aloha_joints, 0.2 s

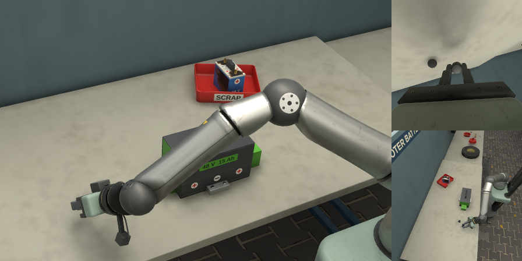R joints -45 61 40 75 -105 54 -58, 437 663 901, 71 35 -62, -25 94 24, 24. Torso joints 494. Camera -519 916 1918, 68 -39 -63, -45 -89 6
[-0.788, 1.066, 0.703, 1.312, -1.829, 0.934, -1.009, 0.22, 0.494]

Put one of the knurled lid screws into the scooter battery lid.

[-0.661, 1.012, 0.811, 1.368, -1.636, 0.934, -0.987, 0.00, 0.493]
